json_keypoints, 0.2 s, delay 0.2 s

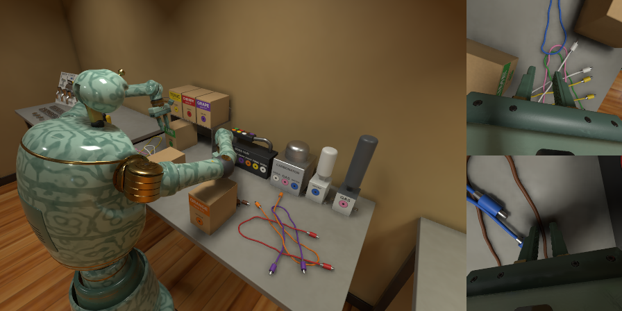R 636 -104 16, 2 5 -100, 96 -27 1, 20. L 543 230 201, 1 -25 -97, -100 -9 1, 30. Base. Camera -179 -747 732, 70 49 -51, 60 -80 4
{"right": {"points": [633.8, -110.4, 135.7, 617.0, -99.1, 15.7, 655.5, -109.7, 16.0]}, "left": {"points": [541.2, 260.1, 317.6, 517.8, 227.8, 201.7, 567.8, 232.2, 201.2]}, "base": [0.0, 0.0, 0.000]}

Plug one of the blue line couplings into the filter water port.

{"right": {"points": [633.3, -111.9, 142.7, 616.5, -100.6, 22.8, 655.0, -111.2, 23.0]}, "left": {"points": [541.2, 259.9, 317.6, 517.8, 227.6, 201.7, 567.8, 232.1, 201.2]}, "base": [0.0, -0.1, 0.000]}
